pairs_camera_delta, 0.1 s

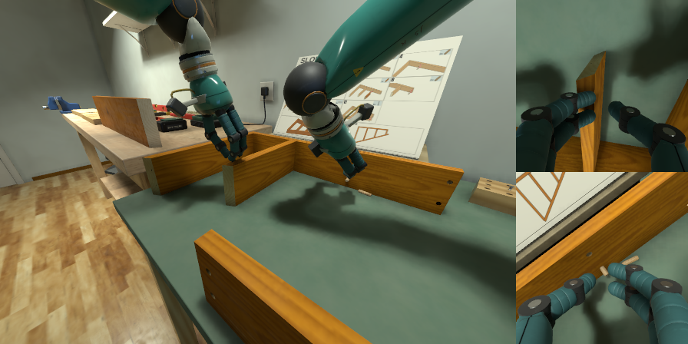R 212 -18 414, 59 44 68, 33 64 -70, 13, tips 0 -15 145, 12 15 147, -12 14 147. L -61 -44 376, 25 83 49, -76 -15 64, 13, tips 0 16 145, 12 -15 146, -12 -14 147. Base. Head 0 25. Camera 236, 0 -91 -42

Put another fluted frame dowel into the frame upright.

R: position x=-7 y=+3 z=-2 rotation rx=-0.5 ry=-3.6 rz=-1.7 grip=-1 thumb thumb_x=+0 thumb_y=+0 thumb_z=+0 index index_x=+0 index_y=+0 index_z=+0 middle middle_x=+0 middle_y=+1 middle_z=+0 | L: position x=+0 y=+10 z=+4 rotation rx=+0.2 ry=-0.1 rz=+0.4 grip=+6 thumb thumb_x=+0 thumb_y=+0 thumb_z=+0 index index_x=+0 index_y=-11 index_z=+4 middle middle_x=+0 middle_y=+0 middle_z=+0 | base forward=+0 left=+0 turn_left=+0.0
